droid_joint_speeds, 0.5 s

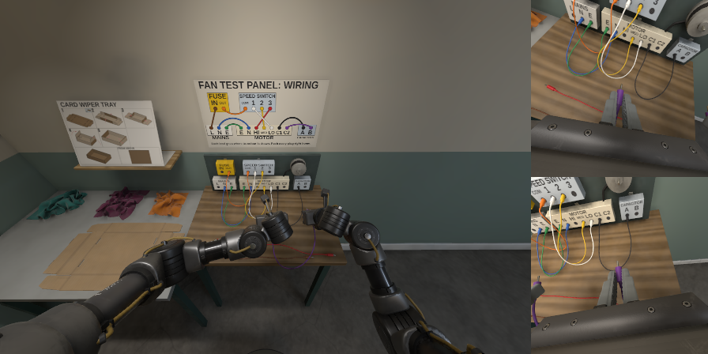R joints 19 12 -13 110 -47 -76 -123, 593 -181 1062, 71 10 -70, 14 -99 0, 10. L joints 46 5 -78 93 17 -95 -113, 576 -11 1056, 70 10 -70, 15 -99 0, 10. Torso joints 937. Base. Head 0 40. Camera 126 1 1643, 77 0 -64, 0 -100 0

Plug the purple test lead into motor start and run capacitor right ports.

[-0.03, -0.03, 0.06, 0.06, -0.06, -0.03, 0.01, 1.00, 0.02, 0.02, -0.05, 0.06, 0.01, -0.04, 0.03, 1.00, 0.000, 0.229, -0.010, -0.169, 0.00, 0.00]
